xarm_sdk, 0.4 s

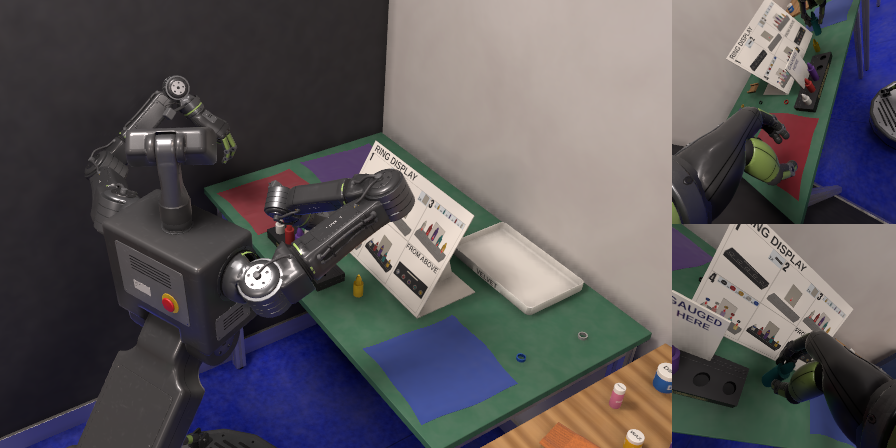R 401 -120 158, 15 -8 -99, 84 -51 17, 21, tips 15 29 125, 24 66 126, 7 65 125, -10 41 61, -22 40 55. L 484 341 207, -2 0 -100, -39 92 0, 36, tips 14 -22 124, 21 -72 125, 4 -73 125, -10 -38 59, -21 -38 54. Base. Camera -847 -1016 1347, 66 47 -59, 58 -81 1
right.set_servo_cartesian([401.1, -119.7, 157.7, 170.3, -0.3, 59.0])
right.set_gripper_position(190)
right.move_thumb(15.3, 28.9, 124.8)
right.move_index(23.9, 65.7, 125.7)
right.move_middle(6.7, 64.9, 125.3)
right.move_ring(-9.6, 41.2, 60.6)
right.move_little(-21.6, 39.9, 54.9)
left.set_servo_cartesian([484.3, 341.1, 206.8, 179.7, -0.9, -156.8])
left.set_gripper_position(318)
left.move_thumb(14.0, -21.6, 123.9)
left.move_index(21.1, -72.4, 125.2)
left.move_middle(4.1, -72.8, 125.0)
left.move_ring(-9.5, -37.6, 59.3)
left.move_little(-21.0, -37.7, 54.5)
base.move(0.0, 0.0, 0.0)

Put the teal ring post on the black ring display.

right.set_servo_cartesian([418.5, -53.4, 143.9, 169.9, -1.3, 59.8])
right.set_gripper_position(158)
right.move_thumb(15.3, 31.9, 123.8)
right.move_index(23.7, 64.0, 125.5)
right.move_middle(6.0, 65.3, 125.4)
right.move_ring(-9.7, 40.9, 61.6)
right.move_little(-21.5, 39.8, 56.4)
left.set_servo_cartesian([484.4, 340.9, 207.1, 179.7, -0.9, -156.9])
left.set_gripper_position(314)
left.move_thumb(14.0, -21.0, 123.7)
left.move_index(20.7, -72.0, 125.1)
left.move_ring(-9.7, -37.9, 59.0)
left.move_little(-20.5, -37.6, 54.6)
base.move(0.0, 0.1, 0.0)
